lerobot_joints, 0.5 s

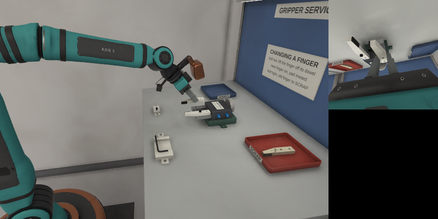R joints 4 0 106 -17 39 28, 772 -89 957, 57 -22 -79, 37 93 1, 21. Base. Camera 330 -656 1291, 41 78 -47, 87 -49 -6
{"j1.pos": 3.8, "j2.pos": -0.2, "j3.pos": 105.8, "j4.pos": -16.9, "j5.pos": 39.1, "j6.pos": 27.7, "grip.pos": 19, "forward.pos": 0.0, "left.pos": 0.0, "turn_left.pos": 0.0}

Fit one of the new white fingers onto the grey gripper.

{"j1.pos": 3.9, "j2.pos": 0.1, "j3.pos": 106.8, "j4.pos": -18.4, "j5.pos": 37.8, "j6.pos": 29.7, "grip.pos": 0, "forward.pos": 0.2, "left.pos": -0.1, "turn_left.pos": 0.0}
